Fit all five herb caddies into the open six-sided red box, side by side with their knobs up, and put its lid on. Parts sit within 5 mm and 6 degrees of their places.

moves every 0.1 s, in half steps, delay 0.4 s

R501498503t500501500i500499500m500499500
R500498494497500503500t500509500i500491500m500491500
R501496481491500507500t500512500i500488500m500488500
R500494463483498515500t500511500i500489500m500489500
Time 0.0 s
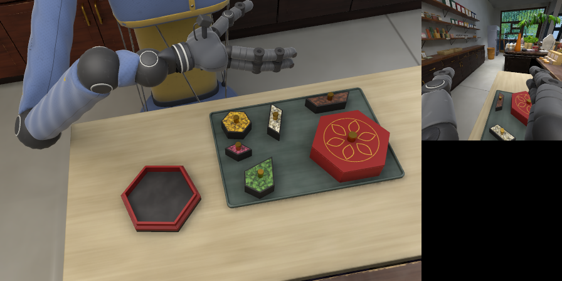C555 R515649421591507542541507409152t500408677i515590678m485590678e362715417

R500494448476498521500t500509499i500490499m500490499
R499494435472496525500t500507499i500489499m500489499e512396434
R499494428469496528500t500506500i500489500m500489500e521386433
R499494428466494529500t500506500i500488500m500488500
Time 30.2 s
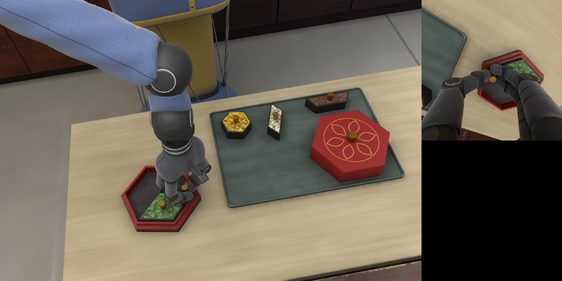C555 R466709360498600499419498442005t500485677i515507676m485518679e377575397

Ri500503501m500499500
R501488503m500498500
R501474503
R509464510496498498500m500497500
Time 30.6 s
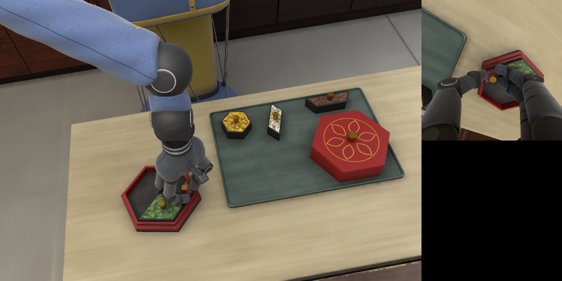C555 R466709360498600499419498442020t500478677i515517677m485524678e377575397

R521462524493496495500i500501500
R541470543487490488500
R562482565479486483500
R576494579473484480500
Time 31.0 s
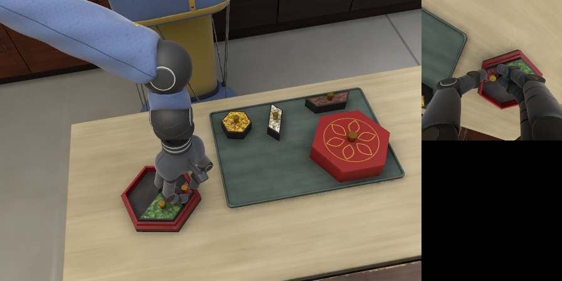C555 R466707360498600499419498442021t500478677i515520678m485523678e376574397

R580496583473484480500e509498499
R580498585472484480500e520498498
R580498585472484480500e532500496
R580500585470482479500e548504494
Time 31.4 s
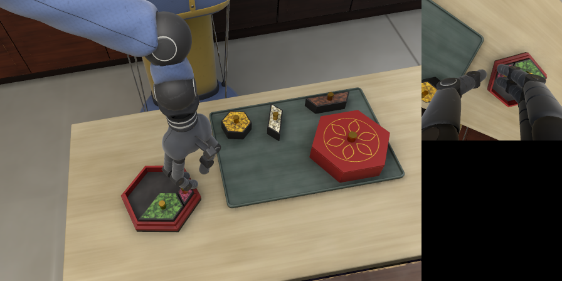C555 R474701367506599490422498437020t500478677i515521678m485521678e374570399

R580502583469484481500e566504493
R582502584469484481500e587504495
R582502586468484483500
R577500581470486483500
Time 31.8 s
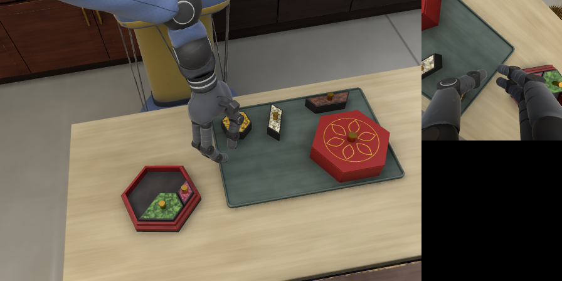C555 R492701384521593471430494429020t500478677i515521678m485521678e379569399

R571502575471488486500
R559502561475490487500
R547502549480492492500e601500522
R530502532487496495500
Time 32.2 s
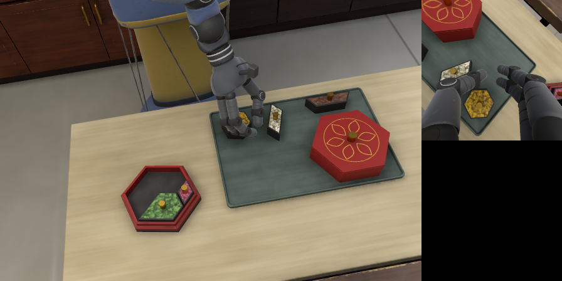C555 R509701400537581455437486423020t500478677i515521678m485521678e399568399

R515508517
R503510503498500499500
R500508500
hold
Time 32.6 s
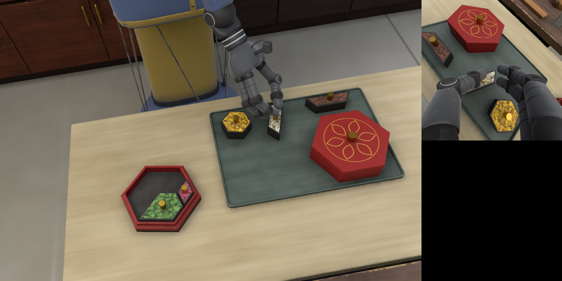C555 R522701413547569445442477422020t500478677i515521678m485521678e424568403

hold
hold
hold
R503500503
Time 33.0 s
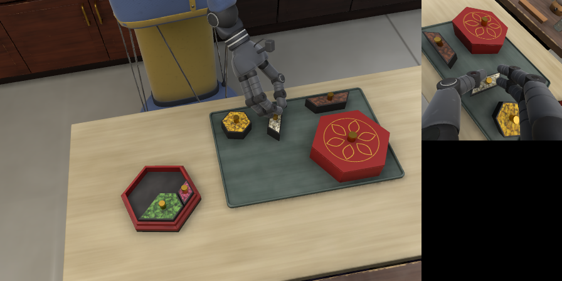C555 R523703414548567443442476422020t500478677i515521678m485521678e429569404

R505504504
R502508505
R501510503
R501510503
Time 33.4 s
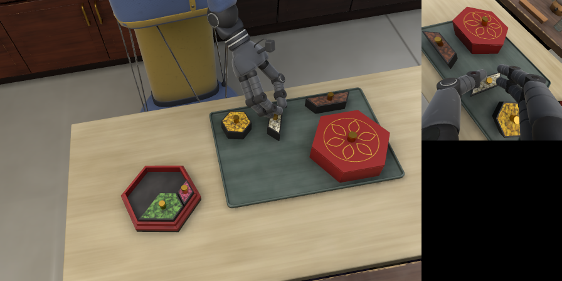C555 R523703414548567443442476422020t500478677i515521678m485521678e429569404

R501510503
R501510503
R501508503
R501508503
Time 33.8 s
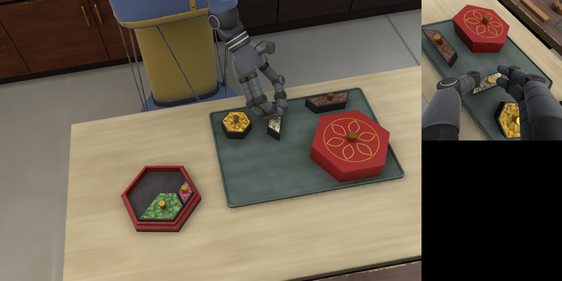C555 R524705415548567443442476422020t500478677i515521678m485521678e430571404

R501508503
R501508503
R501506503
R503506503
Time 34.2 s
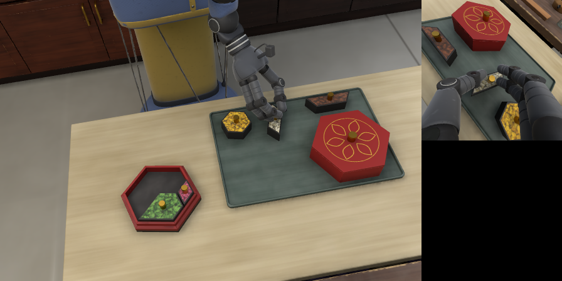C555 R524708415548567443442476422020t500478677i515521678m485521678e431573403

R501498503
hold
Rm500499500
hold
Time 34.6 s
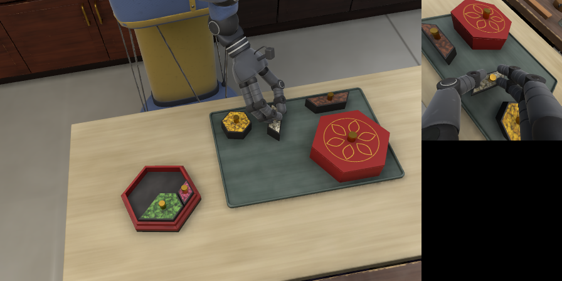C555 R524709415548567443442476422020t500478677i515521678m485521678e432574402

R503498503
hold
hold
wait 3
Rt500506500i500495500m500494500
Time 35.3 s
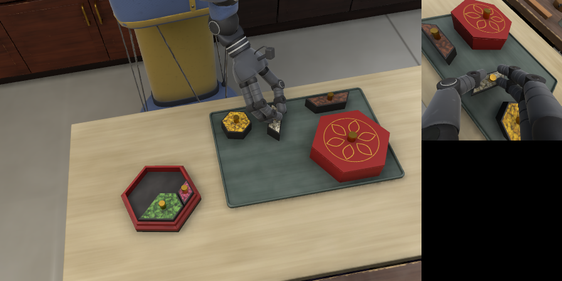C555 R524709415548567443442476422020t500478677i515521678m485521678e432574402

Rm500495500
Rt500506500i500495500m500494500
Rt500506499i500495500m500493499
Rt500506499i500495500m500493499
Rt500501500i500495500m500493499
Ri500495500m500497499
Ri500495500
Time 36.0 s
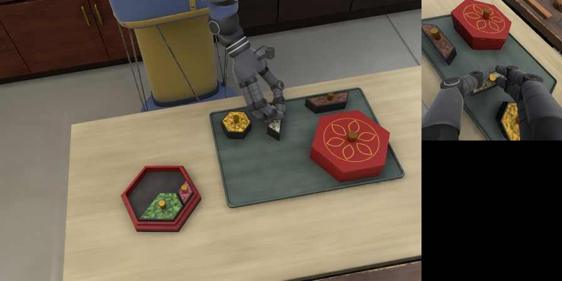C555 R524709415548567443442476422011t500484677i515516678m485518679e432574402

Rt500504498i500499499m500496498
R501500503500500500500t500507498i500498499m500493498
Rt500509496i500497498m500491497
Rt500509496
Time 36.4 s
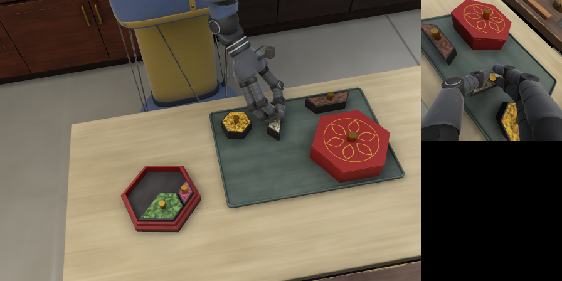C555 R524709415548567443442476422007t500484677i515510678m485517679e432574402

R501494503t500508497m500490497
R501478503m500491497
R496460498500502500500t500505498
R486442492498504499500t500503499i500502501m500492498
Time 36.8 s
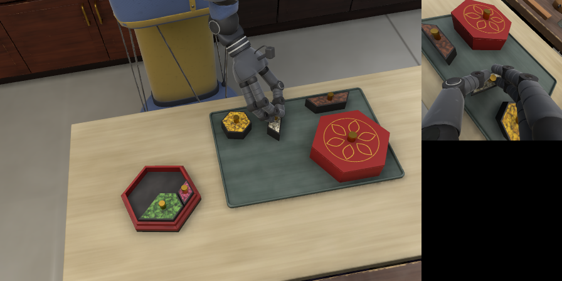C555 R524709415548567443442475422003t500487676i515507677m485517679e433574403

R467434480498508499500t500502499i500503501m500493498
R444438464497510501500e422450507
R425450450497510501500e399462498
R414466441499512502500m500494498e387480490
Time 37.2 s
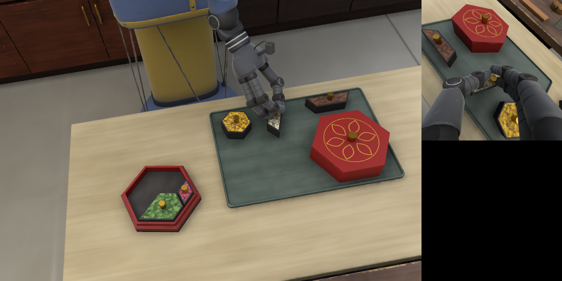C555 R523704414547567443441476423002t500487676i515506676m485517679e431571404

R411478437500512500500e382494488
R410490439498512499500
R409494439497512501500
R409496439497512501500t500504499
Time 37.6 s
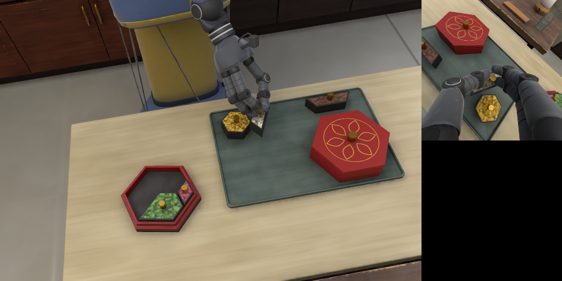C555 R510692406543566439436475427004t500486677i515509677m485516679e416561405

R408496440497512501500e374524496
R408498440497510501500e373524504
R410498439497510501500e373528508
R410496439497512501500e370532511
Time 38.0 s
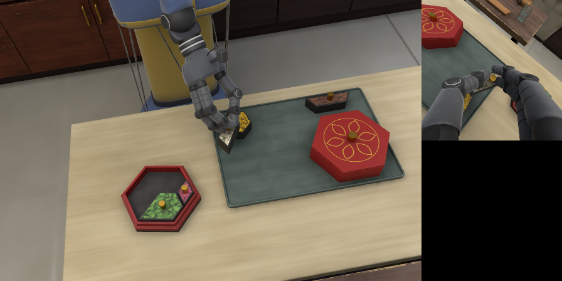C555 R490690392538566435430474433004t500486677i515509677m485516679e391561403

R409498439497512501500e372538517
R409502439497512501500e370540522
R414506441497512501500e375558520
R423508446497510501500e376582518
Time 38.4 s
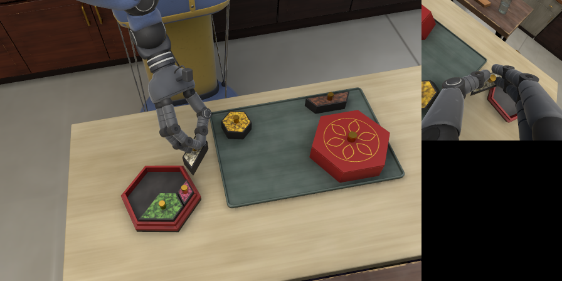C555 R470690379533565431425473439004t500486677i515509677m485516679e365565404

R436512456497508501500e394586515
R454520470498508499500e421582508
R475520483498506499500e447570502
R490520494
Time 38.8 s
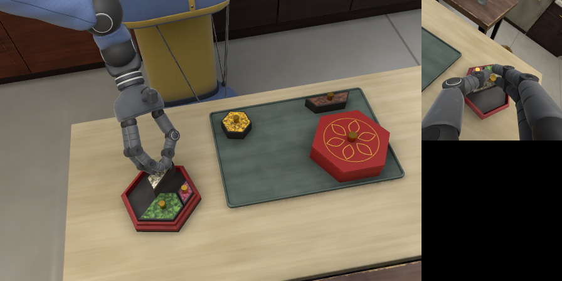C555 R451691366527564428421472446004t500486677i515509677m485516679e340573408

R498512499
R503506503
hold
hold
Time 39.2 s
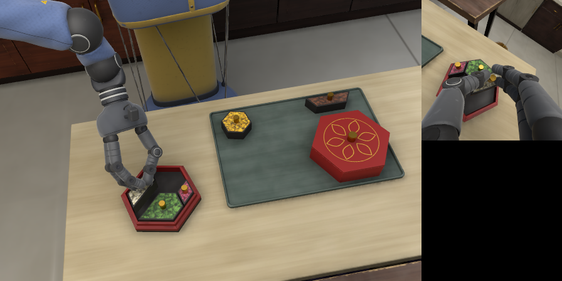C555 R442696359524564427419472449004t500486677i515509677m485516679e324589409

hold
R501498503
hold
hold
hold
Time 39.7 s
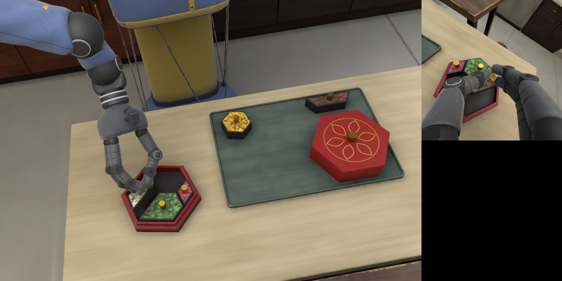C555 R442698359524564426418472449004t500486677i515509677m485516679e324591409

hold
R501496503502498501500
R499496502505494504500
R497498501507494505500
R499502502504496502500
R501506503
R501508503
R502508501
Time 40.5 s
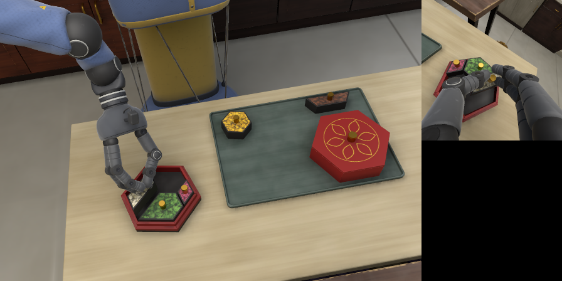C555 R441698359524565428420472447004t500486677i515509677m485516679e322592409

R502508501
R501508503
R501508503
R503508503
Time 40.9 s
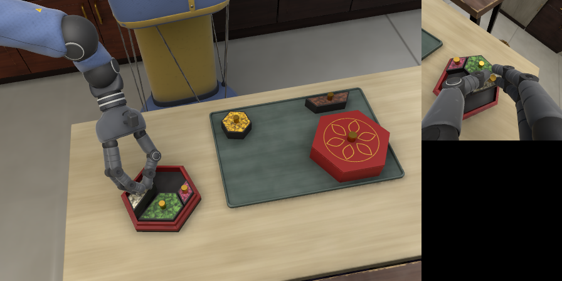C555 R441699359525566430421472446004t500486677i515509677m485516679e321593410

R503508503
R501508503
R500508500
R501506498
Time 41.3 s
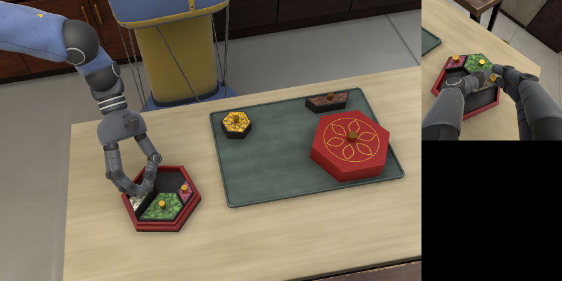C555 R441702359525566430421472446004t500486677i515509677m485516679e321595409

R503504499
R503504499
R502504496
R501504498
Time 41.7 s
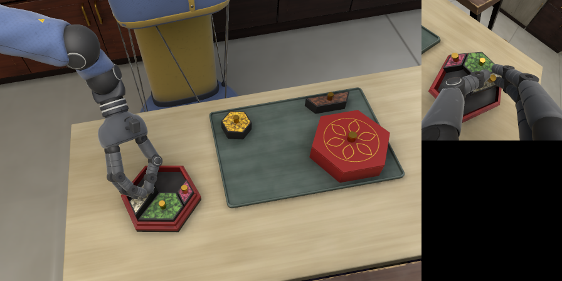C555 R441704359525566430421472446004t500486677i515509677m485516679e321597409

R500504500
R502504501e495506502
R502506501e497504501
R501504503e496508500
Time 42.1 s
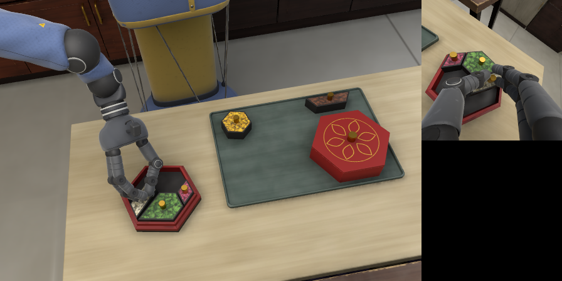C555 R441706358525566430421472446004t500486677i515509677m485516679e320598408

R502504501t500505498i500499500m500494498
R502496501t500506497i500498499m500493497
hold
hold
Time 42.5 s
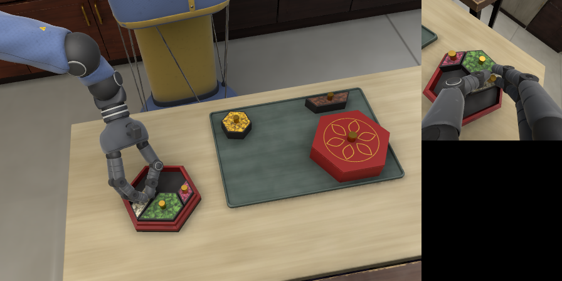C555 R441708358525566430421472446004t500486677i515509677m485516679e321599408

Rt500505498
hold
hold
Rt500503499i500501501m500494498
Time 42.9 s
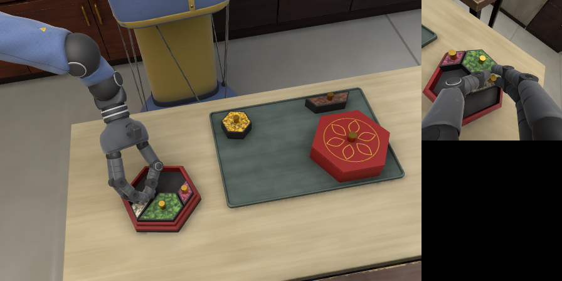C555 R441708357525566430421472446003t500487676i515507677m485516679e321599408

R501496503
hold
hold
Rt500502499m500497499
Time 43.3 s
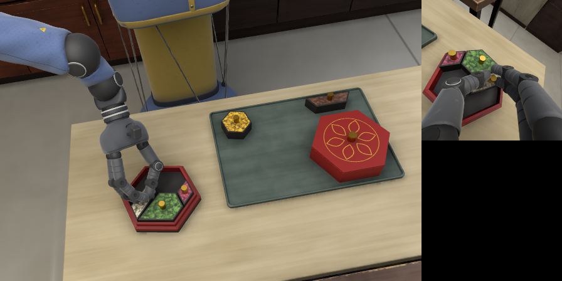C555 R441708357525566430421472446002t500487676i515507676m485516679e321599408

Rt500501500m500499500
Rt500499500i500501500m500502500
Rt500497500i500503500m500503500
Rt500496500i500505500m500504500
Rt500493499i500510500m500506499
Rt500495500m500503500
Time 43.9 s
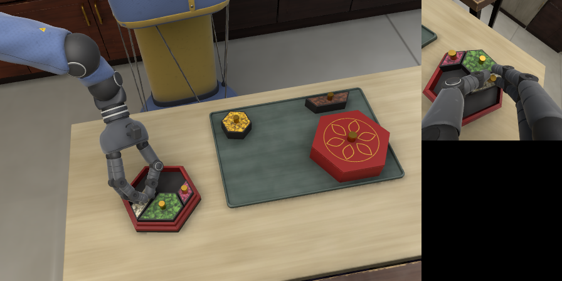C555 R441708357525566430421472446004t500486677i515508677m485516679e321599408

Ri500507501m500500499
Rt500499500i500504501
hold
R501488503
